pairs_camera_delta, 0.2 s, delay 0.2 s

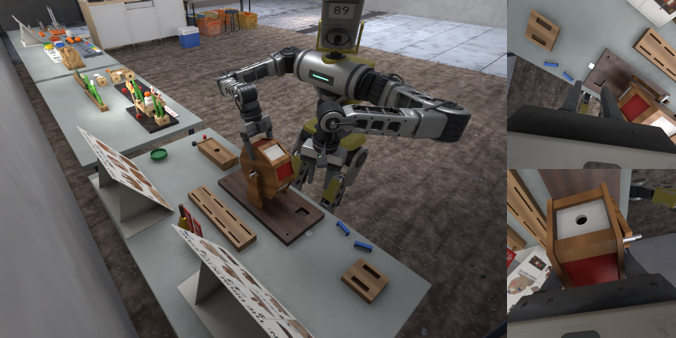R 31 -60 972, 26 90 36, 77 -41 49, 84. L 188 37 787, 1 78 63, -86 -31 40, 36. Base. Camera 800, -1 -78 -63

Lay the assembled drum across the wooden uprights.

R: position x=+0 y=+2 z=+2 rotation rx=-0.3 ry=+0.1 rz=-0.2 grip=-40 | L: position x=+0 y=+0 z=+0 | base forward=+0 left=+0 turn_left=+0.0
